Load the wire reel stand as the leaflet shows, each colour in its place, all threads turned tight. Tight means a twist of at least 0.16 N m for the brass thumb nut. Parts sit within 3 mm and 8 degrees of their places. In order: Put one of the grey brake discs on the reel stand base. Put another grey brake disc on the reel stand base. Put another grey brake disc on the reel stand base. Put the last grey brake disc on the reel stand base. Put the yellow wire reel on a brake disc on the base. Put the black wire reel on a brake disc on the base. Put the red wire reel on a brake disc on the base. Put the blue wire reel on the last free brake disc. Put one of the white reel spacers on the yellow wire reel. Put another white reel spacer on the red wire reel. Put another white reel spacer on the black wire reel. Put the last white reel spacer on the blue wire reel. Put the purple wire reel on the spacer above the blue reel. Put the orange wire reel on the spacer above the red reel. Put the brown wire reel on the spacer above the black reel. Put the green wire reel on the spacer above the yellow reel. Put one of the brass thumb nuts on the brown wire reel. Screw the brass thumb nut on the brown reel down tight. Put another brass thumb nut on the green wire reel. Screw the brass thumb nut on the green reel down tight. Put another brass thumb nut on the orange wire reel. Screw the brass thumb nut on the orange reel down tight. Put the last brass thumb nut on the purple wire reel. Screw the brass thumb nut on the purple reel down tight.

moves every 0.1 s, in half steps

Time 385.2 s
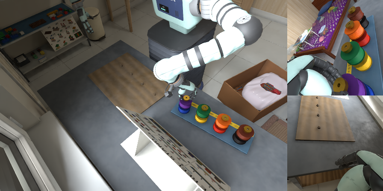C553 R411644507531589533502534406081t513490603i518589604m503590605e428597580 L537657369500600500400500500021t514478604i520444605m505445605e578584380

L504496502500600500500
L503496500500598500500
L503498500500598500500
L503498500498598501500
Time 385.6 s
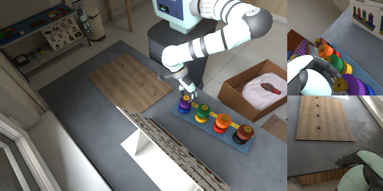C553 R411644507531589533502534406081t513490603i518589604m503590605e428597580 L537657369500600500429500570020t513478604i521444605m505445605e584579382

L503498500498598501500
L503498500500596500500
L504498499500596500500
L503498498501598502500
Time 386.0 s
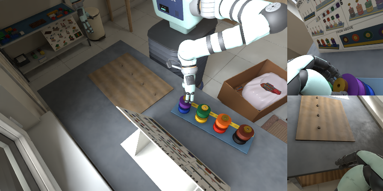C553 R411644507531589533502534406081t513490603i518589604m503590605e428597580 L537658369500600500496500600020t513478604i521444605m505445605e600579387

L502498499501598502500
L503498498501596502500
L503498498501596502500
L503498500501594502500
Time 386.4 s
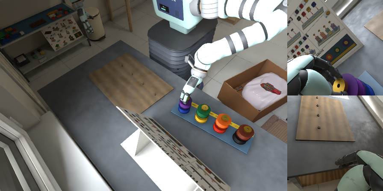C553 R411644507531589533502534406081t513490603i518589604m503590605e428597580 L537658369501600500566499575020t513477604i521445605m505445605e617580396

L503498500501588502500
L502498499501566502500t500494499i499503500m500503499
L502496496501530504500t501500500i500501500m500501500
L502498499501488502500t500501500i500499500m500499500
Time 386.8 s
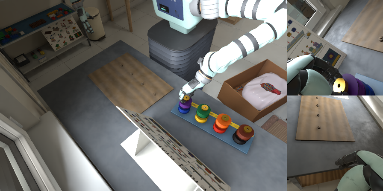C553 R411644507531589533502534406081t513490603i518589604m503590605e428597580 L537657368500600500589500546022t513479604i521444605m505444605e621580399

L503500500502446499500t500501500i500499500m500498500
L503498500500422500500t500502500i500498500m500498500
L503496500498408501500t500503500i500497500m500498500
L501496502498402501500t500504500i500496500m500495500e443496460
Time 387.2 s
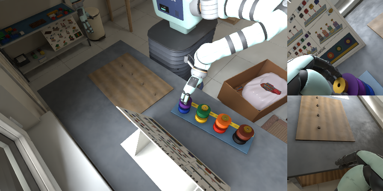C553 R411644507531589533502534406081t513490603i518589604m503590605e428597580 L537658369500600501547499588027t513481604i521441605m505441606e617580396

L501496502500402500500i499496500
L501496502499400498500
L501498504499400498500m501499500
L500498503499400498500t500501500
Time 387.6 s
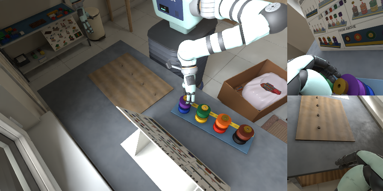C553 R411644507531589533502534406081t513490603i518589604m503590605e428597579 L537658369499600500473500596033t513483604i520438605m505438605e600579387

L501498504500400497500e410496470
L501498504502400499500
L500496503502400499500
L500498503502402499500
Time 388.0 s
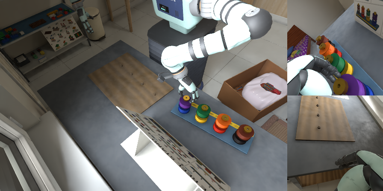C553 R411644507531589533502534406081t513490603i518589604m503590605e428597580 L537657369499600500413499550033t513484604i520438605m506438605e584579382

L500498503502402499500
L500498503502402499500
L501498502500404500500
L501498502500404500500
